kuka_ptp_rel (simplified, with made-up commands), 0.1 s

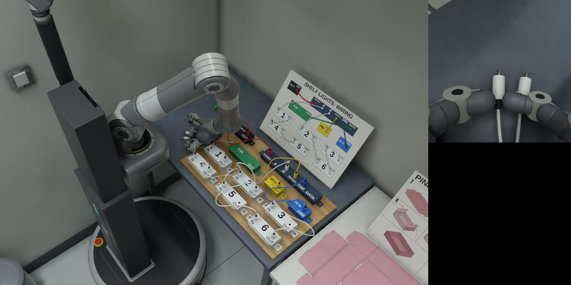R joints 51 44 30 133 -2 49 -87, 324 26 832, -29 62 -73, 78 59 20, 6, tips 0 -16 158, 30 105 171, 0 13 161, -30 106 170. Torso joints 753. Base. Camera -321 -952 2187, 40 50 -76, 78 -63 0

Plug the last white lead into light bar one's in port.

PTP_REL {A1 0.34, A2 -1.08, A3 0.49, A4 0.24, A5 0.04, A6 0.96, A7 -0.14}
GRIP(0.0)
SET_index({index_x 0.0, index_y -1.8, index_z 0.5})
SET_ring({ring_x 0.0, ring_y -2.1, ring_z 1.3})
